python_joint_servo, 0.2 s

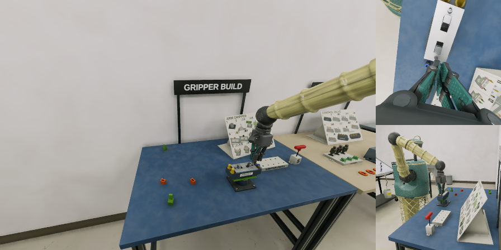R joints 158 30 6 109 -37 -56 97, 671 -379 148, -1 0 -100, 98 18 -1, 5. Torso joints 525. Base. Camera 143 -4 560, 92 -3 -39, -3 -100 0
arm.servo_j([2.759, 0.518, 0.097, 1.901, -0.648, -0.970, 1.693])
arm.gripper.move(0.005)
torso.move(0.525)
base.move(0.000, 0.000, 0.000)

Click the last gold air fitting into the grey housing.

arm.servo_j([2.754, 0.517, 0.094, 1.903, -0.650, -0.963, 1.694])
arm.gripper.move(0.000)
